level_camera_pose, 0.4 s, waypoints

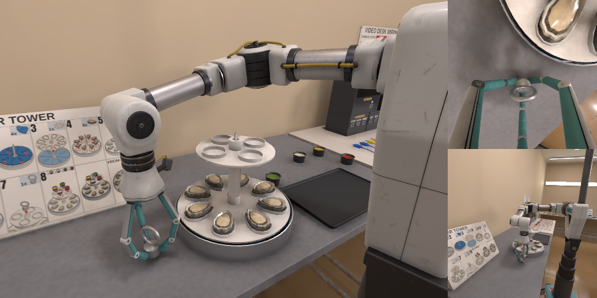R -155 410 413, 1 100 0, 58 0 -82, 27, tips 0 -19 199, 19 11 199, -16 10 199. Base. Camera 1253, 1 38 92, 100 -1 0
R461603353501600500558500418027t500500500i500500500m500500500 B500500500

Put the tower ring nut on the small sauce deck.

R466581357500600500588500452011t500517495i477487491m523487491
